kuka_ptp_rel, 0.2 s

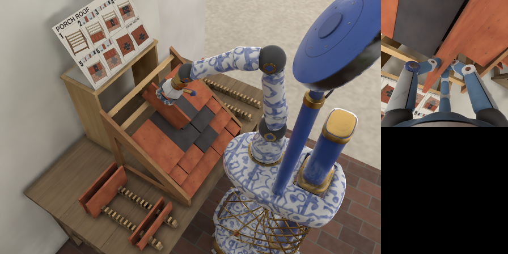R joints -12 5 2 116 -17 30 -64, 541 79 1113, 52 -2 -85, 0 100 -3, 4, tips 0 -15 145, 3 5 145, -7 5 143. Torso joints 569. Base. Camera -111 886 2173, 34 -53 -78, -85 -53 -1

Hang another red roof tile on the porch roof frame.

PTP_REL {A1 -5.87, A2 2.87, A3 0.23, A4 -2.62, A5 -13.30, A6 6.13, A7 16.23}
GRIP(29.6)
